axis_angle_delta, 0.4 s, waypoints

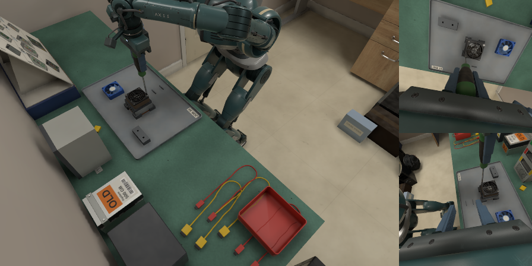R 414 -78 231, 0 70 -71, 100 0 1, 47. L 496 73 224, 1 -1 -100, 1 -100 1, 29. Base. Camera 769 726 778, -36 -45 -82, -77 64 -1

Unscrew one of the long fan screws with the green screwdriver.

right position: 0.0 0.0 0.0
left position: 0.0 -0.2 -0.2; rotation: -0.01 0.01 1.00 55.2; gripper: 0.0
base: 0.0 0.0 0.0
